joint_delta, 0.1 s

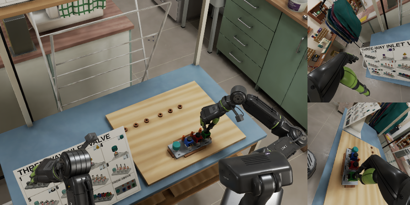R joints 123 123 -98 124 104 -83 -28, 255 -444 112, 0 -1 -100, 85 52 0, 0, tips 14 43 124, 16 53 125, 7 44 64, -10 41 57, -22 41 51. L joints 117 29 -74 72 78 -97 41, 564 166 371, 0 0 -100, -100 0 0, 96, tips 15 12 123, 21 -106 124, 4 -106 125, -13 -107 122, -28 -104 102. Torso joints 389. Base. Camera 113 527 1287, 26 -63 -73, -91 -42 3

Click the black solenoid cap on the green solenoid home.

R496499502502502497504501t502512496i502488495m500501499r499501499l500500500 L501499500499500500499500 B500500500
